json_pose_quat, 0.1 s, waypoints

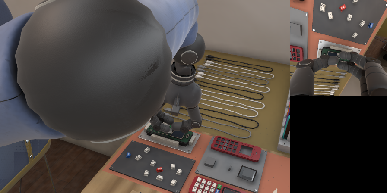R 515 231 41, -14 17 -97, -98 -15 12, 0, tips 0 -12 159, 15 12 161, -15 7 159. Camera 709 -463 573, -31 80 -52, 93 37 1
{"arm": {"position": [0.515, 0.231, 0.041], "rotation": [0.018, -0.750, 0.652, 0.111], "gripper": 0.000, "thumb": [0.000, -0.012, 0.159], "index": [0.015, 0.012, 0.161], "middle": [-0.015, 0.007, 0.159]}}

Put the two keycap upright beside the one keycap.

{"arm": {"position": [0.501, 0.250, 0.038], "rotation": [0.033, -0.640, 0.758, 0.123], "thumb": [0.000, -0.009, 0.158], "index": [0.015, 0.007, 0.158]}}
